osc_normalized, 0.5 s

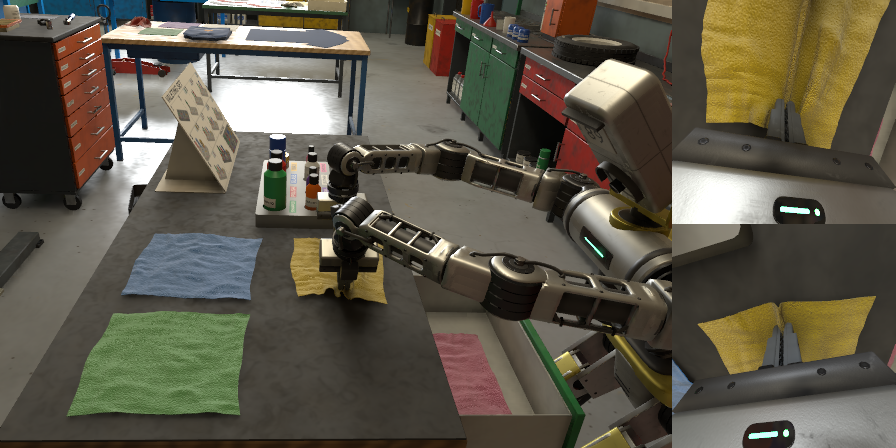R 572 -247 833, 0 0 -100, -100 -1 0, 2. L 573 -75 837, 0 -40 -92, -100 0 0, 2. Base. Camera 685 892 1474, -8 -89 -46, -100 6 6

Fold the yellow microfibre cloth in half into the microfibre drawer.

[-0.009, 0.003, 0.067, 0.000, 0.000, 0.000, 0.93, -0.010, -0.005, 0.067, 0.008, 0.002, 0.002, 0.94, 0.000, 0.000, 0.000]
